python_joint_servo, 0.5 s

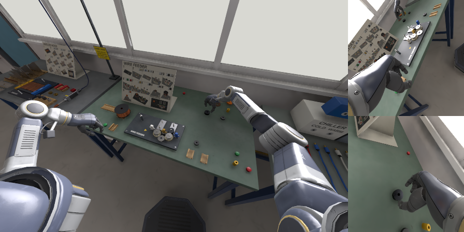R joints 21 71 -74 33 83 -47 -27, 719 -180 55, 0 0 -100, 86 51 0, 32, tips 15 14 124, 15 79 125, 6 43 74, -10 40 66, -22 39 60. L joints 88 57 -62 83 86 -95 -64, 402 439 132, 0 0 -100, -62 78 0, 11, tips 14 -28 124, 15 -66 125, 6 -43 74, -10 -40 66, -21 -40 59. Torso joints 631. Base. Head 6 49. Camera 112 9 640, 65 6 -75, 10 -100 0
right.servo_j([0.362, 1.233, -1.294, 0.570, 1.445, -0.828, -0.476])
right.gripper.move(0.032)
right.move_thumb(0.015, 0.014, 0.124)
right.move_index(0.015, 0.079, 0.125)
right.move_middle(0.006, 0.043, 0.074)
right.move_ring(-0.010, 0.040, 0.066)
right.move_little(-0.022, 0.039, 0.060)
left.servo_j([1.532, 0.989, -1.075, 1.452, 1.507, -1.651, -1.119])
left.gripper.move(0.011)
left.move_thumb(0.014, -0.028, 0.124)
left.move_index(0.015, -0.066, 0.125)
left.move_middle(0.006, -0.043, 0.074)
left.move_ring(-0.010, -0.040, 0.066)
left.move_little(-0.021, -0.040, 0.059)
torso.move(0.631)
base.move(0.000, 0.000, 0.000)
head.move(0.098, 0.850)

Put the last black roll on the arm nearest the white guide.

right.servo_j([0.308, 1.180, -1.261, 0.467, 1.455, -0.773, -0.563])
right.gripper.move(0.023)
right.move_thumb(0.015, 0.023, 0.124)
right.move_index(0.015, 0.071, 0.125)
right.move_little(-0.022, 0.040, 0.059)
left.gripper.move(0.012)
left.move_thumb(0.015, -0.028, 0.124)
left.move_middle(0.006, -0.044, 0.074)
left.move_ring(-0.010, -0.040, 0.065)
head.move(0.097, 0.850)
